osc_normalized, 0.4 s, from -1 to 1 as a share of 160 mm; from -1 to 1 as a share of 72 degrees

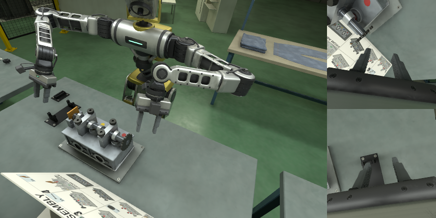R 457 -302 124, 42 -8 -91, -3 -100 7, 49. L 432 250 203, 42 1 -91, -55 80 -24, 50. Base. Camera 788 447 681, -68 -27 -68, -44 89 9

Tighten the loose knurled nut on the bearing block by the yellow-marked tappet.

[0.000, 0.000, 0.000, 0.000, 0.000, 0.000, 0.11, -0.192, 0.572, -0.252, 0.062, 0.034, 0.093, 0.10, 0.000, 0.000, 0.000]
